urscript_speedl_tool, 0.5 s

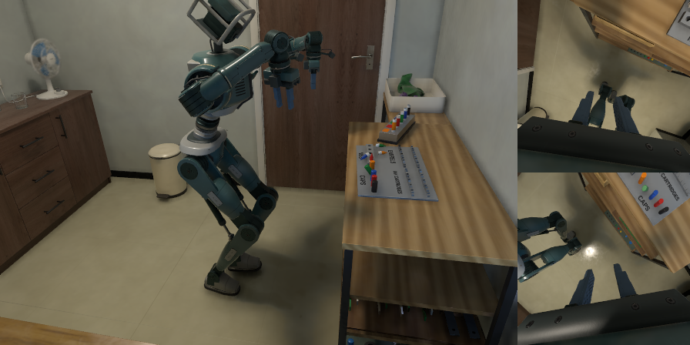R 69 374 1227, 11 99 13, 78 -1 -62, 36. L 231 451 1753, -1 100 0, -7 0 -100, 36. Base. Camera 1486, -2 45 89, 100 5 0

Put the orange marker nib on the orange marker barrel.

speedl(in_tool([0.000, 0.000, 0.000, 0.00, 0.00, 0.00]), a=5) # right
rq_move(171) # right
speedl(in_tool([0.000, 0.000, 0.000, 0.00, 0.00, 0.00]), a=5) # left
rq_move(171) # left
set_base([0.146, -0.145, -0.066])
